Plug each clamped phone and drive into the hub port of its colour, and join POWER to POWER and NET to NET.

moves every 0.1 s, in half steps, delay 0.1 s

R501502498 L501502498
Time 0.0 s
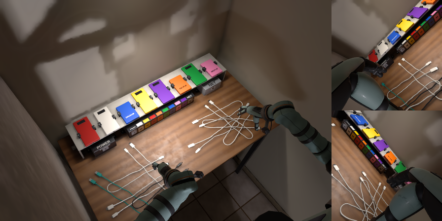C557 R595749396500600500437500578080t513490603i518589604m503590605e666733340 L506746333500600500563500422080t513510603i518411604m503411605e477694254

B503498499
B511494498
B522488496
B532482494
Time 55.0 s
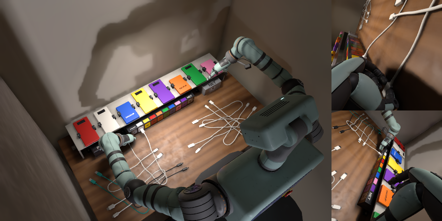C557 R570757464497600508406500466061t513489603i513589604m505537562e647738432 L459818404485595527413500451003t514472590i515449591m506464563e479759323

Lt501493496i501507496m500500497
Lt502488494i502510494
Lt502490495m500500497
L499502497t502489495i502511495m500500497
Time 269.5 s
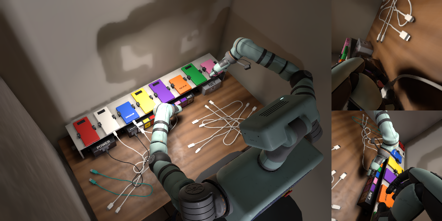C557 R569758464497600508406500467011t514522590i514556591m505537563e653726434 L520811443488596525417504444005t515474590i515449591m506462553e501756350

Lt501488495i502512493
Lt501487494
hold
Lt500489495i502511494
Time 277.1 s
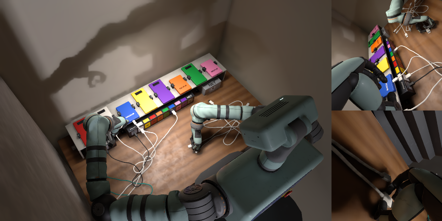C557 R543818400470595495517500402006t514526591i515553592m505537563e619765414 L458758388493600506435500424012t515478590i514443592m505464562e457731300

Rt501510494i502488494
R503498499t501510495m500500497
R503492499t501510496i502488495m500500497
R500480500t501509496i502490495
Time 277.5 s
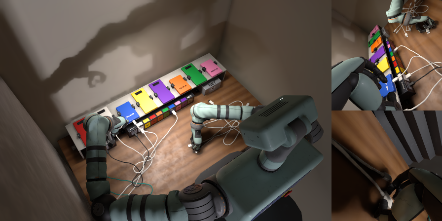C557 R543819400470595495517500402005t515527589i515552591m505537560e619765414 L458758388493600506435500424012t515478590i514443592m505464562e457731300

R500472500t500505498i501493497m500500497
R501482498t500504499i501495498
Rm500500497
R501500498
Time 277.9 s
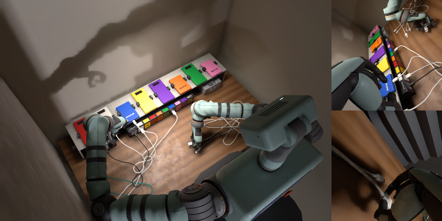C557 R542814400470595495517500401005t515527590i515552591m505537556e619764416 L458758388493600506435500424012t515478590i514443592m505464562e457731300

Rt500505498i501493497m500500498
R501498498500502500500
R501484498500506500500
R496468499500514500500m500501499
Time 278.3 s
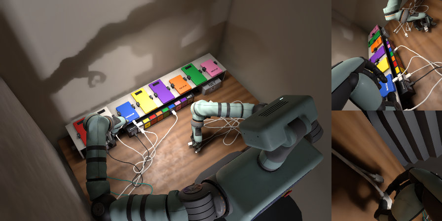C557 R542813400470595495517500401005t515527590i515551592m505537554e620763416 L458758388493600505435500424012t515478590i514443592m505464562e457731300

R478450500500528500500
R458440498500540500500
R433456498500546500500e473502494
R416480499499550502500
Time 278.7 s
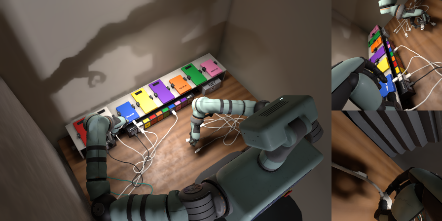C557 R537803400470595501497500400005t515527590i515551592m505538553e620761419 L458758388493600505435500424012t515478590i514443592m505464562e457731300

R407494497499552502500t500507498i502492496
R406498496502550501500t500508497i502491495
R406500496502550501500t500509496i502490494
R407502497501550503500t501511495i502489493e438492477
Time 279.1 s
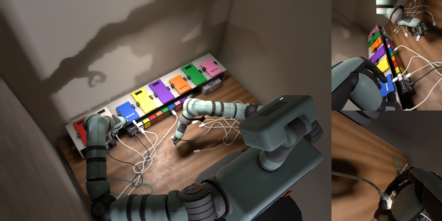C557 R517800400473596512459500409005t515527590i516551592m505538553e608763414 L458758388493600505435500424012t515478590i514443592m505464562e457731300

R411512507501550503500t501512495i502488493e439484483
R414526519503548502500t501512494i502487492
R428540531503540502500
R446546536502532501500
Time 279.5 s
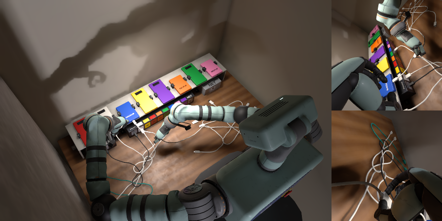C557 R497803402479595521429500430005t515527590i516551592m505538553e593760409 L458758388493600505435500424012t515478590i514443592m505464562e457731300

R470540530502520501500t501513494i500487493
R486528520503510502500
R496516509
R501506503502502501500t501512494i502488493
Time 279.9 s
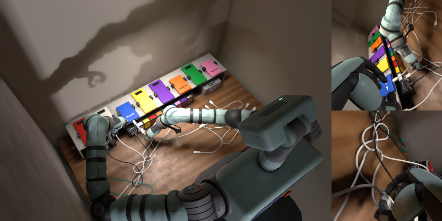C557 R489811409482595525418500443005t515527590i515551592m505538553e585757404 L458758388493600505435500424012t515478590i514443592m505464562e457731300

Rt501508497i502492496m500500499
Rt501507497i502493496
hold
hold
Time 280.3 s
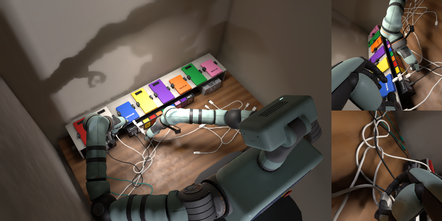C557 R488811409482595526417500444005t514527591i515551592m505538552e585758404 L458758388493600505435500424012t515478590i514443592m505464562e457731300

R506500516494500501500
R509500533488498499500
R506500538486496500500
R501502534487498501500
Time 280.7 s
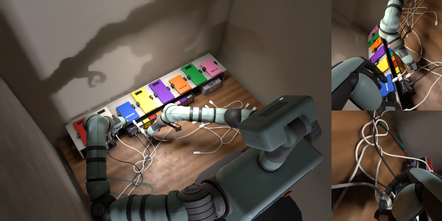C557 R489811413482596521418498443005t515527590i516551592m505538552e585756405 L458758388493600506435500424012t515478590i514443592m505464562e457731300

R498502525493498500500i500492496
R497500512496498499500t501509496i501491495m500500501
R499500504t501507498i501493497
hold
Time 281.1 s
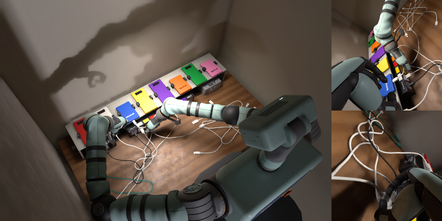C557 R488811418482597514419493442005t515527590i515551592m505538552e580752405 L458758388493600506435500424012t515478590i514443592m505464562e457731300

hold
R501500503t500506497
R499500504
R498500506
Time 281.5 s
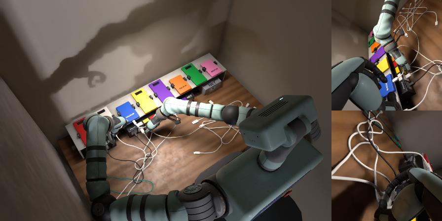C557 R488811419482597514419493442005t515527591i516551592m505538553e580751405 L458758388493600505435500424012t515478590i514443592m505464562e457731300

R498500506
hold
R499502502e495490507
R499502504e495490507
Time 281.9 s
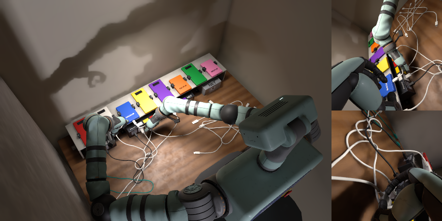C557 R488811420482597514419493442005t515527590i516551592m505538553e578750405 L458758388493600506435500424012t515478590i514443592m505464562e457731300

R501500506t501507497i501492496e498494503
Rt501509496i501491495e497494501
Rt500510495i501490494
R502502501t500511495i501488494
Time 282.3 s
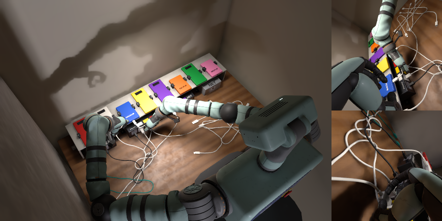C557 R487811420482597514419493442005t515527590i516551592m505538553e577748406 L458757388493600506435500424012t515478590i514443592m505464562e457731300

Rt501512494i502487493
Rt501514493i503486492
hold
hold
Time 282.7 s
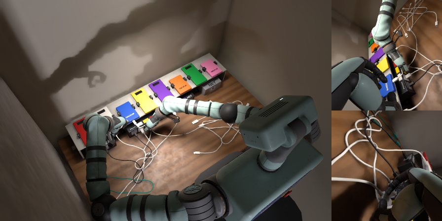C557 R487811420482597514419493442005t515527590i515551593m505538553e577748406 L458758388493600506435500424012t515478590i514443592m505464562e457731300

hold
R502500501
hold
hold
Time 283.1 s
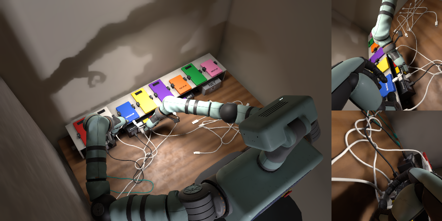C557 R487811420482597514419493442005t515527590i515551592m505538553e577748406 L458758388493600506435500424012t515478590i514443592m505464562e457731300

R502502501
hold
Ri503485491
Rt503522487i505479485
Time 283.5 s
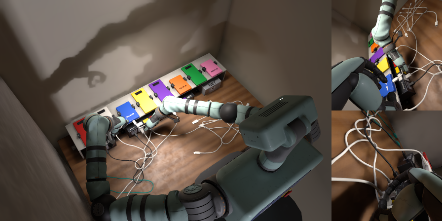C557 R487811420482597514419493442005t515527590i515551592m505538553e577748405 L458758388493600506435500424012t515478590i514443592m505464562e457731300

R501500503t504526482i506476480
R501500506
R500502507t503526481i506475479
R500502507
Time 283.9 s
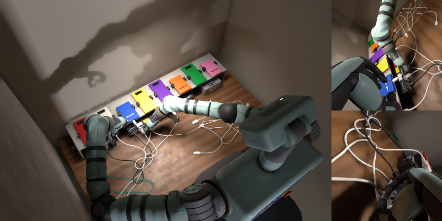C557 R487811421482597514419493442004t516527591i515551592m505538553e577748405 L458758387493600506435500424012t515478590i514443592m505464562e457731300

R500502507t503526481e492486504
R500502510e494486505
R501500513e495490504
R500500510e491488499
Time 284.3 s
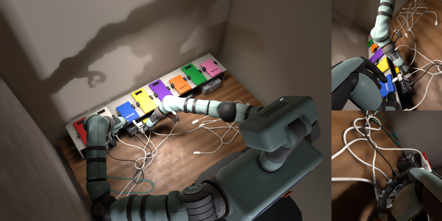C557 R487811421482597514419493441004t517528591i516552593m505538553e575745406 L458758387493600506435500424012t515478590i514443592m505464562e457731300

R498500511e486484493
R498502511e481482489
R499504512e479480488
R501504513e481482489
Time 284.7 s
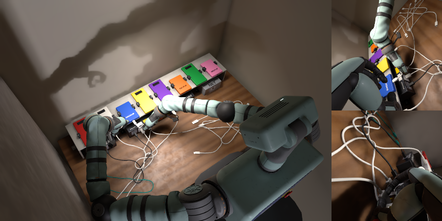C557 R486811422482597514419493441004t518528591i516551593m505538553e572743404 L458757387493600506435500424012t515478590i514443592m505464562e457731300

R500502514e486486493
Re491490496
Re496492499
Re499494502
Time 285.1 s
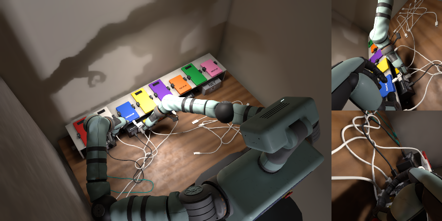C557 R486811422482597514420493441004t519528590i516551593m505538553e569741402 L458757387493600506435500424012t515478590i514443592m505464562e457731300

Re500496500
hold
hold
R503502514e493490495
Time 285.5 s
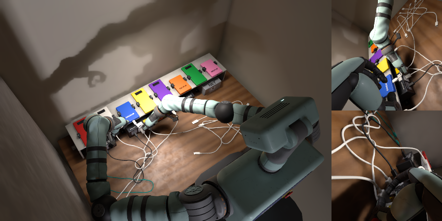C557 R486811422481597514420493441004t519528590i516551593m505538553e569740402 L458757387493600506435500424012t515478590i514443592m505464562e457731300

Re488486492
R503502517
R504502515e511506512
Re515508517
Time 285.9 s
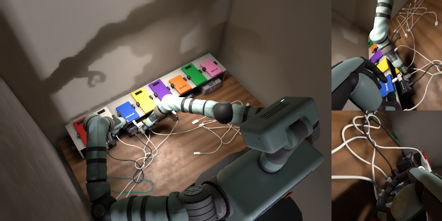C557 R486811422481597515420494441004t519528590i516552593m505538553e568739401 L458757387493600506435500424012t515478590i514443592m505464562e457731300

R505502518
hold
hold
hold
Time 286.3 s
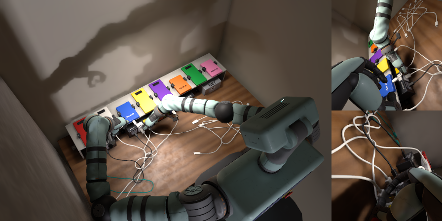C557 R486811422481597515420494441004t519528590i516552593m505538553e569740402 L458757387493600506435500424012t515478590i514443592m505464562e457731300

hold
Le507516505
Re503498507 Le514536512
Le519544518
Re504498508 Le520544521
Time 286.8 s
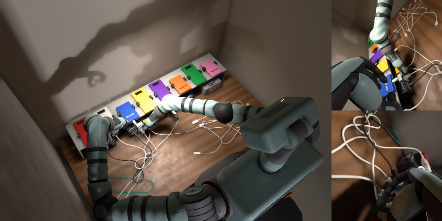C557 R486811422481597515420494441004t519528590i516552593m505538553e569740402 L458757387493600506435500424012t515478590i514443592m505464562e458735302

hold
hold
hold
R504502515t500524484i504475481 L505502496502490501500t500498499i501502499
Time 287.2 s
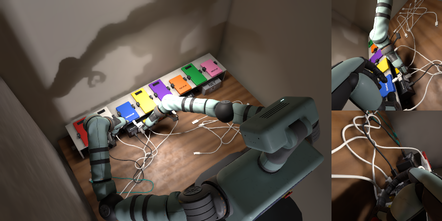C557 R486811422481597515420494440004t519528590i516552593m505538553e570740403 L458757387493600506435500424012t515478590i514443592m505464562e461740304

R507502512t498514492i502485490m500499504 L508504484504476505500t500493498i501507497m500500498e507516461
R508502510t496501499i500498497m500498505 L504518466506460509500t500497499i501503499m501500500e513526434
R510502507t495495501i499503499m500499505 L495534451507446512500t501492497i501508497m500500498e521532413
R508500506502502494500t495494501i499503499m500500505 L486548439505442513500t500503502i500498502m500500501e531538412
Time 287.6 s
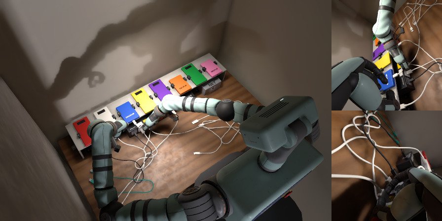C557 R486811422481597515420493441003t519529590i516552593m505536555e572741405 L459759383488599507450500414006t515474589i515447590m505464561e462744296

R507494505505502489500t496494500i499502499m500501508 L476560435504444515500t500503502i499497502e540540416
R510480500504504491500t499497500i499500499 L478564429502446516500e548538419
R517460497501506496500t500500499m500501506 L486564421500448514500e556538422
R537434499497506498500t501501500i499498499 L495562412498452513500e565538423
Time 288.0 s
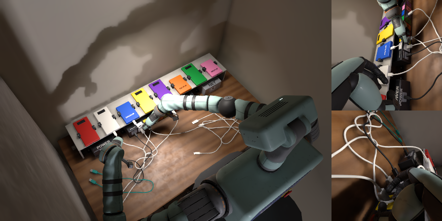C557 R487809423487597518418500442011t514523590i515557592m505536563e576741410 L454771368475597502491500400008t515475590i515445592m505464562e471752276

R563418504494508498500m500501502 L503560407498454513500
R581418519494508498500i500499500m500500501 L509558405497456512500
R593428534495508497500m500500499 L513556403495460511500
R598438545495508497500m500500497 L514558401492458512500
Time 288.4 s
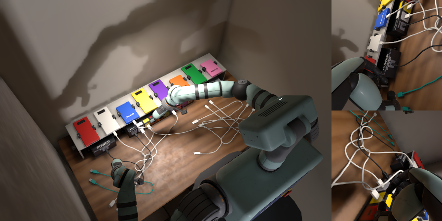C557 R499793425489598517415500447010t515524590i514556591m505537566e593733429 L453784347468594492526501404009t515476591i514445592m505464562e487760259

R599444550495508497500 L514558405492456512500
R598448552494508498500 L515554418492456512500
R598448552495508497500 L514548437490456510500
R598448555495508497500 L509536462493466507500
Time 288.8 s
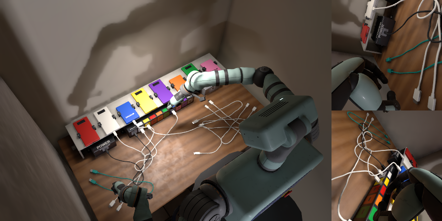C557 R520780435491599515412499453009t515524590i514555591m505537563e615725439 L456795327465591477556501417009t515476591i514445592m505464562e508765249

R598448555495508497500e591454509 L505522486495478504500
R597448554495508497500e585450503 L502512497496488502500
R595448553495508497500e584460494
R589452546495510497500e574466490
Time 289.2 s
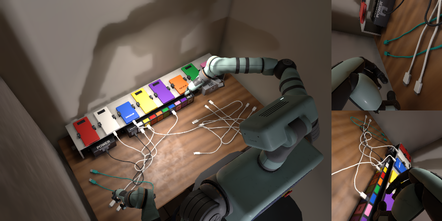C557 R542768448494599512409500459009t515524590i514555591m505537563e635715441 L457800321467588467571500429009t515476591i514445592m505464562e516770252

R580456542495510497500e561466488
R557470529495508497500
R532484517497508498500
R514494507
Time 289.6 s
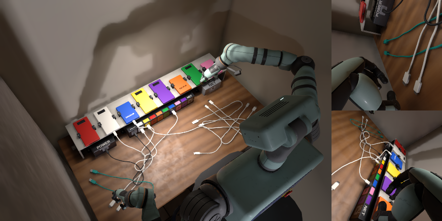C557 R558758457496600509406500465009t515524590i514555591m505537563e648709438 L457800321467588467571500429009t515476591i514445592m505464562e516770252

hold
hold
hold
hold
L500530500500502500500
